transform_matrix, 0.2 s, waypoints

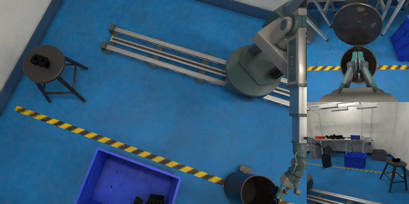R 595 659 555, 64 48 -61, 60 -80 0, 2. Base. Camera 1042 115 1807, -14 -22 -97, -82 57 -1
matrix: 0.484 0.601 0.636 0.595 0.364 -0.799 0.478 0.659 0.796 0.001 -0.606 0.555; gripper: 0.002
base: 0.000 0.000 0.000

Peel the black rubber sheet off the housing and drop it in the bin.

matrix: 0.492 0.601 0.630 0.606 0.376 -0.799 0.469 0.669 0.786 0.006 -0.619 0.486; gripper: 0.000
